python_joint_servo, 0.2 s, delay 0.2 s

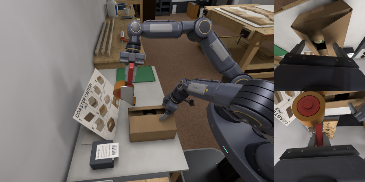R joints 13 40 23 50 3 82 -86, 619 -183 1205, 16 61 -78, -99 8 -14, 22. L joints -30 59 26 92 -72 49 78, 444 -166 972, 38 -13 -91, 33 94 0, 99. Torso joints 580. Base. Camera 610 321 1591, -3 -74 -68, -100 7 -3
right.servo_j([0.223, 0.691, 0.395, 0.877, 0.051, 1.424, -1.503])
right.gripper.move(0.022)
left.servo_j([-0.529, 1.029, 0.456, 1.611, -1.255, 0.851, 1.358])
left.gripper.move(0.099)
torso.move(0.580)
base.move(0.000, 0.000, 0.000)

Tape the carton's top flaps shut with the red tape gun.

right.servo_j([0.333, 0.849, 0.514, 0.861, 0.182, 1.326, -1.772])
right.gripper.move(0.001)
left.servo_j([-0.543, 1.086, 0.401, 1.627, -1.323, 0.784, 1.433])
left.gripper.move(0.068)
